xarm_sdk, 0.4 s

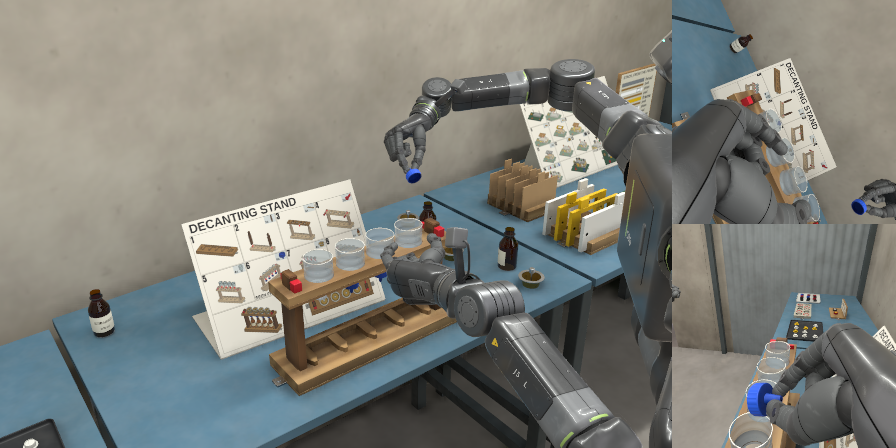R 474 -269 359, -16 68 -72, 77 54 34, 0, tips 15 38 123, 16 56 125, 7 45 63, -10 42 56, -22 42 51. L 432 102 381, 8 -100 1, -96 -8 27, 30, tips 15 -16 124, 15 -78 126, 7 -44 74, -10 -40 66, -22 -39 59. Base. Camera 339 1061 910, 20 -87 -45, -98 -20 -4
right.set_servo_cartesian([474.4, -268.5, 359.2, 154.6, -37.7, 141.0])
right.set_gripper_position(0)
right.move_thumb(15.4, 37.9, 123.4)
right.move_index(16.2, 55.6, 125.0)
right.move_middle(6.6, 44.9, 62.8)
right.move_ring(-9.9, 42.0, 56.0)
right.move_little(-21.9, 41.9, 50.6)
left.set_servo_cartesian([431.8, 101.7, 380.9, 88.7, -74.5, 6.0])
left.set_gripper_position(270)
left.move_thumb(15.1, -15.5, 124.4)
left.move_index(14.8, -78.2, 125.7)
left.move_middle(6.6, -43.8, 73.9)
left.move_ring(-9.7, -40.3, 66.2)
left.move_little(-21.5, -38.7, 59.5)
base.move(0.0, 0.0, 0.0)

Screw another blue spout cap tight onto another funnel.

right.set_servo_cartesian([465.9, -218.4, 396.1, 150.9, -54.7, 138.3])
right.move_thumb(16.2, 47.0, 120.3)
right.move_index(18.0, 46.7, 121.4)
right.move_middle(6.5, 44.9, 62.9)
right.move_ring(-10.4, 41.5, 56.7)
right.move_little(-21.3, 41.5, 50.8)
left.set_servo_cartesian([429.7, 73.1, 388.1, 52.2, -65.9, 43.3])
left.move_thumb(15.2, -15.3, 124.4)
left.move_index(15.6, -78.6, 125.7)
left.move_middle(6.6, -43.8, 74.0)
left.move_ring(-9.8, -40.3, 66.0)
left.move_little(-21.1, -39.2, 59.1)
